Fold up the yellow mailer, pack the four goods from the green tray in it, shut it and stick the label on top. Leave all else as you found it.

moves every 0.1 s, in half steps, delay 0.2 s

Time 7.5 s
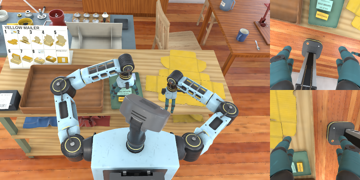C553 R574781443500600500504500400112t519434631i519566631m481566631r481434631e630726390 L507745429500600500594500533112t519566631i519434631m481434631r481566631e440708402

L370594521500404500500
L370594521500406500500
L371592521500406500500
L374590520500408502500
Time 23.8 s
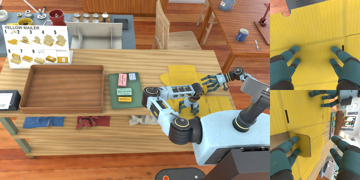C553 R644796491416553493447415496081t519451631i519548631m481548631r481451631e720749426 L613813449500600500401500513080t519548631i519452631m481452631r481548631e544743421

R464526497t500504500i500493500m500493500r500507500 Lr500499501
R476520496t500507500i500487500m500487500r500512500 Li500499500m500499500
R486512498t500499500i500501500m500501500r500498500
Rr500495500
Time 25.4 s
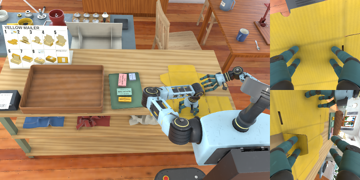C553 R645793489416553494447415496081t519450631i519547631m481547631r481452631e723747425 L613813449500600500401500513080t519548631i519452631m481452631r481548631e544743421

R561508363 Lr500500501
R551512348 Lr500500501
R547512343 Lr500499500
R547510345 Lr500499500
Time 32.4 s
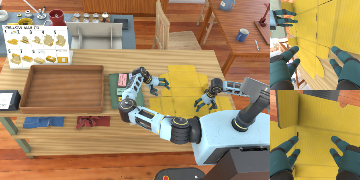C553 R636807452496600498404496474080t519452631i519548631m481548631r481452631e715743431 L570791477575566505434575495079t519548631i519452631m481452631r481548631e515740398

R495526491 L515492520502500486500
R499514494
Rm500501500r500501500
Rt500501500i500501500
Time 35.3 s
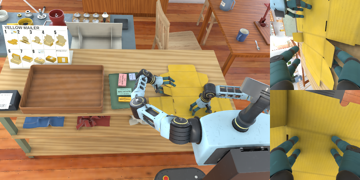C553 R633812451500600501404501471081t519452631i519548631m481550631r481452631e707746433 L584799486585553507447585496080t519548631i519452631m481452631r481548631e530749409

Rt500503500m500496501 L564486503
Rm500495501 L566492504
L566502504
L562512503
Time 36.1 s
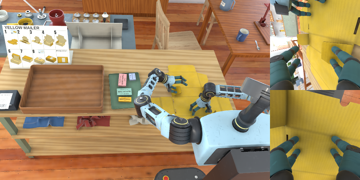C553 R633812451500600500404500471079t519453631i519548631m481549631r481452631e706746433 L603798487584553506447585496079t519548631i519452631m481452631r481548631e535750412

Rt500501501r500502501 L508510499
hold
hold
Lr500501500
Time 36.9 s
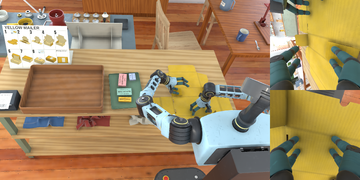C553 R633812451500600500404500471079t519453632i519548631m481547631r481452632e706746433 L606801487585553506447585496079t519548631i519452631m481452631r481547631e538752413

R512488514m500499501 L451468491
R526476530i500499500e516478504 L428470481
R541474549t500499500i500498500m500501500r500499500 L417474457
R551482564 L418482427
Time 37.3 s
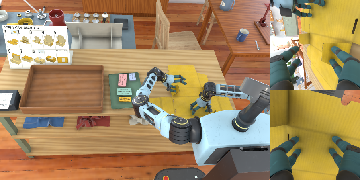C553 R633812452500600500404500472081t518453631i519550631m481546632r481453631e707746433 L600795487584553507447585496079t519548631i519452631m481452631r481548631e533749411

R554496571t501499500m500502499 L435496393
R552506570 L453504366e415474394
R542516557 L466510347
R527524538 L473512338
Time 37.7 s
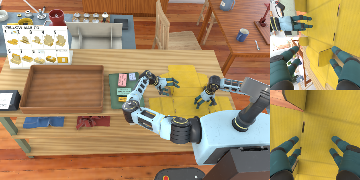C553 R642809463500600500404500471080t518452632i519549631m481547631r481453631e711742433 L585792474584553507447585496080t519548631i519452631m481452631r481548631e520746400

R513526520 L476512337
R505522507 L477512339
R502514500 L479510357
L484508388
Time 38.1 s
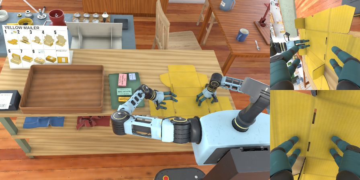C553 R646812470500600500404500471081t519452631i519549631m481548631r481452631e712742433 L580794448584553508447584496080t519548631i519452631m481452631r481548631e507739380

L492506428
L497504463
Rt499501499
hold
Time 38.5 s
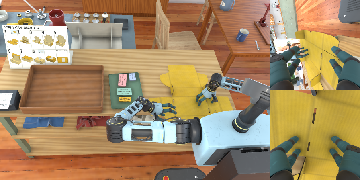C553 R646812470500600500404500472081t519452631i519548631m481548631r481452631e711742433 L578795429584553507447585496080t519548631i519452631m481452631r481548631e503729366

Rr500499499
hold
Rt501499501m500501501r500499500
hold
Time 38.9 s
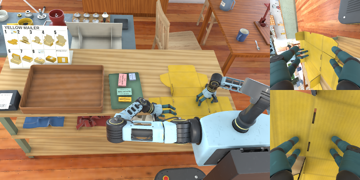C553 R646812470500600500404500471080t518453630i519548631m481548631r481452631e711743433 L578795428585553507447585496080t519548631i519452631m481452631r481548631e503728365

Ri500499501 L502500502
hold
R504514499500502500500r500501500
Ri500499500
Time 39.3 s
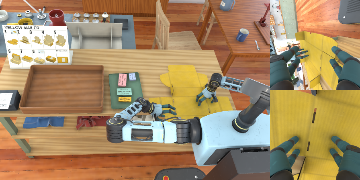C553 R646812470500600500404500471080t519452631i519548631m481548631r481451631e711742433 L578795428585553507447585496080t519548631i519452631m481452631r481548631e503728365

L502500500
Rt500499500
L504504501
L504528499
L506554499
Rm500501500 L506572499
L510572499
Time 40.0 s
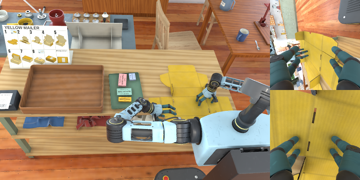C553 R646812470500600500404500471080t519452631i519548631m481548631r481452631e711743433 L578796429585553506447585496080t519548631i519452631m481452631r481548631e503729366

L520554501
Rt500498501 L530532500
L540510502
Rt500498500 L542496504
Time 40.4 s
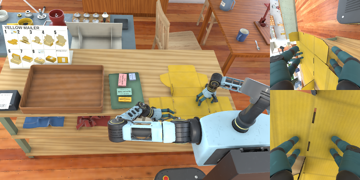C553 R646812470500600500404500471080t519452631i519548631m481548631r481452631e711743433 L579808429585552506448585496080t519548631i519452631m481452631r481548631e504736369

L532482503
Rm500502500 L518472503
L510462499
Ri500498500 L506460501t500499500
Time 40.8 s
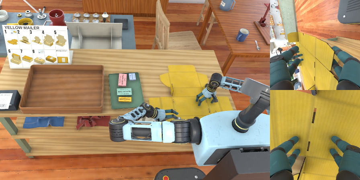C553 R646812470500600500404500472080t519452631i519548631m481548631r481452631e711742433 L585809429585553506447585496080t519548631i519452631m481452631r481548631e505738371

L510462501
L514466500
Rt500498500 L528470502r500499500
L542474502
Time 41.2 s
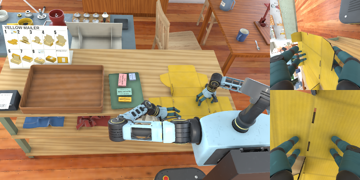C553 R646812470500600500404500472080t519452631i519548631m481548631r481452631e711743433 L586802429585553507447585496080t519548631i519452631m481452631r481549631e504735370

L556478504
L564484503
L568488506
L568496506
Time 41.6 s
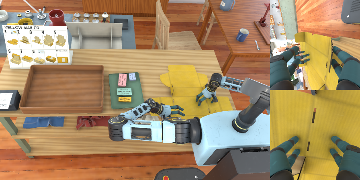C553 R646812470500600500404500472080t518452631i519548631m481548631r481452631e711743433 L592798429584553507447585496080t519548631i519452631m481452631r481549631e504735371

L566506506
L560516505
L550524503r500498500
L538526502e514520526
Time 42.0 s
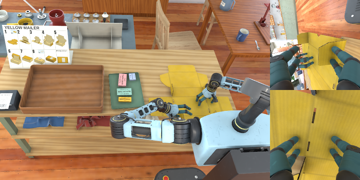C553 R646812470500600500404500472080t518452631i519548631m481548631r481452631e711743433 L603797430584553506447585496080t519548631i519452631m481452631r481549631e507740376

L524520500
Rt500497501 L514512500
Lr500501500
Lt500501500
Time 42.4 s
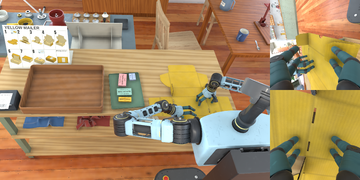C553 R646812470500600500404500472080t518452631i519548631m481548631r481452631e711743433 L610801431585553506447585496079t519548631i519452631m481452631r481547631e509744381

L502502500
L500500500
L490482501
Rt500497499 L480462499
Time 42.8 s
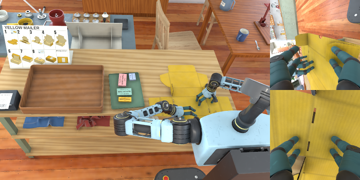C553 R646812470500600500404500472080t518452632i519548631m481548631r481452631e711742433 L610801431585553506447585496079t519548631i519452631m481452631r481547631e510745382

Ri500499500 L470456500
L464464499
Ri500499501 L445470500500500502500
L427468499499500508500t500494500i500506500m500506500r500494500
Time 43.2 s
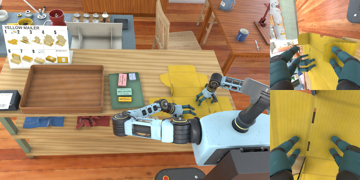C553 R646812470500600500404500472080t518452631i519548631m481548631r481452631e711743433 L607797431584553507447585496079t519548631i519452631m481452631r481547631e508741379

Rt501497500 L422466495498502528500t500488500i500512500m500512500r500488500
L433464490497502550500t500488500i500512500m500512500r500488500
L456464485497508574500t500488500i500512500m500512500r500488500
Rr500500501 L478466485501516587500t500493499i500510499m500510499r500490499
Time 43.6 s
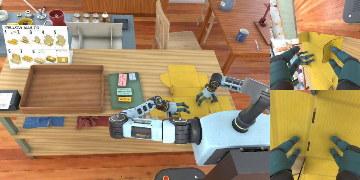C553 R646812470500600500404500472080t519452631i519548631m481548631r481452631e711743433 L596791430582557507443582496070t519543631i519457631m481457631r481543631e504733373

Rt500498500 L505476491516536583500t500481496i500528493m500528493r500472493
L529488494526560571500t500495499i500507499m500507499r500493499
Ri500499500 L549500495534584556500t500502501i500496501m500497501r500503501
Rt499500500 L561506495535600548500i500488503m500488503r500512503
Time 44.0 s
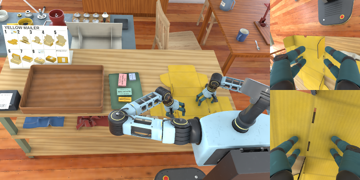C553 R646812470500600500404500472081t519451631i519548631m481549631r481452631e711743433 L590787427549587501413549503040t519529630i519473630m481472630r481528630e505731378

Rt500502500 L570510492536608544500e581528623
Rt500502500 L572510492534610541500e592514619
Rm500499500 L570510490535610539500
L570514490535606539500
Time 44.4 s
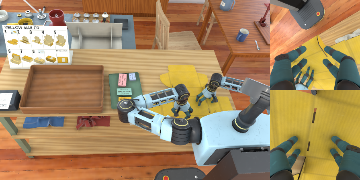C553 R646812470500600501404500472082t519450631i519548631m481549631r481452631e711743433 L598788426521598502420516557044t519531631i519470631m481470631r481530631e515738398

Rt500502501 L570524490535592536500
Rt500502500 L574540493536574532500
L576560495537548522500
Rr500499500 L575572497536526513500
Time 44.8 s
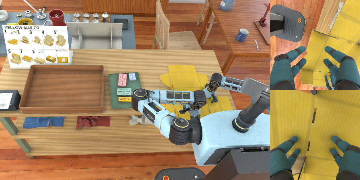C553 R646812470500600501404500472081t519451631i519548631m481549631r481452631e711742433 L608790425504599513463490592046t519531631i519469631m481469631r481531631e532739416

Ri500498501m500498500 L563568497532510505500
Rr500498500 L549554497522502499500
L529532498512500498500
Rt500500501m500498500 L512516498
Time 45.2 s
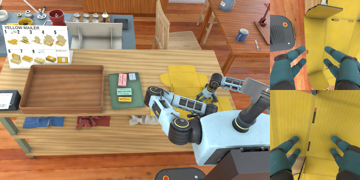C553 R646812470500600501404500472080t519452631i519549631m481549631r481453631e711742433 L622801425496593535493465593046t519531631i519469631m481469631r481531631e550744423

hold
hold
Rm500500501
Rt499500500 L500504500502498500500
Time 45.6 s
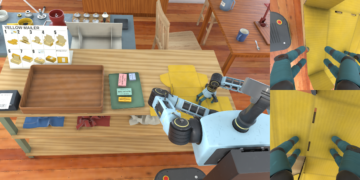C553 R646812470500600500404500472080t519452631i519549631m481548631r481452631e711742433 L625805425497591540493459591046t519531631i519469631m481469631r481531631e554746423

R502516498i500497501 L503520496508498501500e512504502
R502520498 L503542492514500500500e523502505
L503556494512500500500e527496508
L502558502
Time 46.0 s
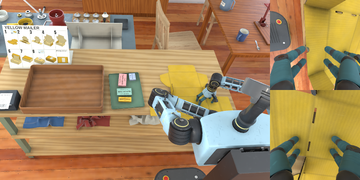C553 R646812470500600500404500472080t519452631i519549631m481548631r481452631e711742433 L625806425497591542493458591046t519531631i519469631m481469631r481531631e554747423

L499542518502500500500
Rm500501500 L498522530
L498498528
L497480520t500503500i500497500m500498500r500502500
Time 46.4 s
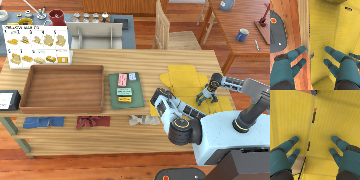C553 R646812470500600500404500472080t518452631i519548631m481548631r481451631e711743433 L626815425496588547493453588046t519531631i519469631m481469631r481531631e558747424

L498464512
Rt500500501r500500501 L500454512t500505500i500495500m500495500r500505500
Ri500497500 L499448520496500499500
L498448528490500501500t500505500i500495500m500494500r500506500
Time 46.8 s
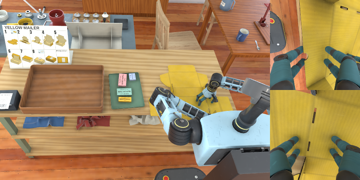C553 R646812470500600500404500472080t518452631i519548631m481548631r481451631e711743433 L625813429496588547493453588049t519533631i519467631m481467631r481532631e556745424

L496452540482500499500i500496499
Ri500497500 L497458548474500498500t500505500i500496499m500496499r500506500
L498464556468500497500m500498499
Rm500501500r500501500 L497468558466500497500t500506500i500498500m500498499r500506500
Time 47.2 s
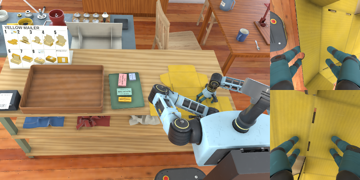C553 R646812470500600501404500472080t519452631i519548631m481548631r481451632e711743433 L625805432497590543493457590063t519538631i519458631m481458631r481537631e553741425

L497476560466500497500t500504500
L497482560468498497500t500505500i500500501m500500501r500506500
Rt500500499m500502500 L496488556472498498500i500502501m500502501r500504500
L497494550478500497500t500504500i500502501m500502501r500504500
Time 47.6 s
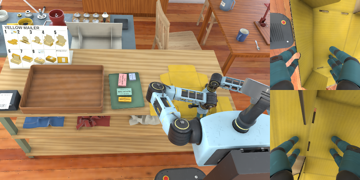C553 R646812470500600501404500472080t519452631i519548631m481548631r481451632e711743433 L624799441498597524493476597077t519544631i519450630m481450630r481543631e550737425

Rr500502500 L498500538484500498500i500504501m500504501
Rr500502500 L498506528488500498500i500505501m500505502
Rt500500501i500496501 L500524516486500500500i500506501m500506502
L499542508484500500500t500499500i500504501m500504501r500499500
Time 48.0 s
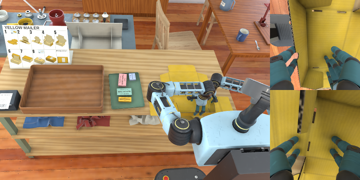C553 R646812470500600501404500472080t519452631i519549631m481548631r481451631e711743433 L624797448499600510492490599083t519548631i519448631m481448630r481547631e550736426

L500552500t500494500i500511501m500511501r500491500
L501550496494500499500t500486500i500521500m500522500r500480499e507516497
Ri500496501 L501544492t500478498i500535496m500535496r500466495
L501540490t500478497i500535494m500536494r500467493
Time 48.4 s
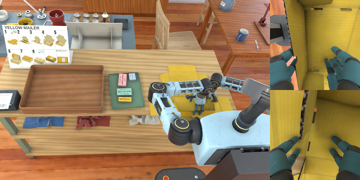C553 R646812470500600500404500472080t519452631i519549631m481548631r481452631e711743433 L623803450500600501492499600079t519547631i519451631m481451631r481546631e552738425

L501536494t500505500i500497499m500497499r500510500
Rt500499500i500496501 L500532498t500509501i500491500m500491500r500517502
L500530502t500512501i500484501m500485500r500521503
L500524500t500503500m500492500r500509501
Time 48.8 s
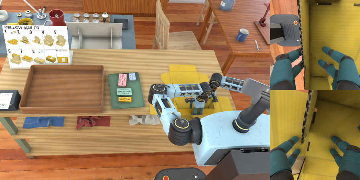C553 R646812471500600500404500472080t519452631i519548631m481548631r481452631e711742433 L624808448500600500493500600034t519525629i519475630m481474630r481516627e552740425

L500520502i500494500
R503516496t500500501 L500516502i500498500
R505500495 Lm500501500
R509478495 Lt500497500i500504500m500505500r500496500
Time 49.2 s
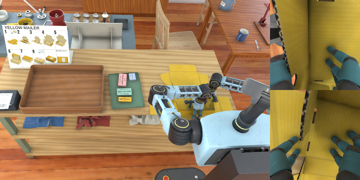C553 R646812471500600500404500472080t519451631i519548631m481548631r481452631e711742433 L624812447500600500492500600062t519537631i519459631m481458631r481536631e553742425

R523440495m500500501 Lt500494500i500510500m500511500r500491499
R538406500t500504500i500493500m500494500r500506500 Li500510500
R560392503499502506500t500510499i500489499m500488500r500512500 L498512498i500508500
R579400510496506516500r500512500 Lt500498500i500502500m500502500r500498500
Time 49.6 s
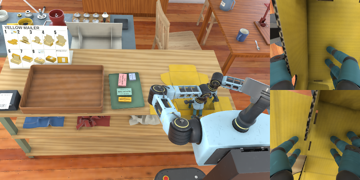C553 R647809470500600500404500472078t519451632i519545632m481549631r481453631e713741433 L624813448500600501492499600058t519535630i519461631m481461631r481534631e553742424

R591424530490516541500t500510500i500490500m500489500r500512500 Lt500499500i500498500m500498500r500502500
R589450552486524565500t500505500i500495500m500495500r500505500 Li500496500m500496500r500504500
R574476574486530579500t500505500i500496500m500495500r500505500 Lt500500501r500504501
R550492586490534581500t500505500m500495500 L498512498i500496500m500497500r500504501
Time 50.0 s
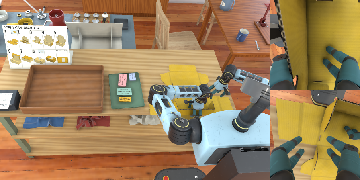C553 R659792472491600499404491475058t519461631i519535631m481538631r481464631e726734428 L624813448500600502493498600052t519535630i519467631m481467631r481528630e553742425

R514506595495532572500t500503499i500495499m500495499r500506499 Lm500497500r500504501
R481516598499530561500t500510498i500483496m500484497r500516496 Lt500500501
R459522599502526553500t500504499i500494499m500494499r500506499 Li500498500
R449526598503526549500t500500501i500504501m500501501r500496501
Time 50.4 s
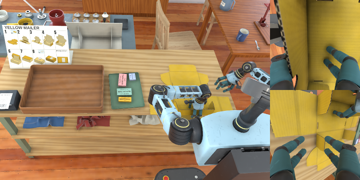C553 R668789485447585497415447494047t519467631i519531631m481533631r481469631e734738420 L624813448500600502493498600057t519535631i519462631m481463631r481531630e552742424

R447526597505524547500 Lt500501500r500503500
R444526591506524543500
R441526570505520535500m500503500
R439526546502516527500 Lm500499500
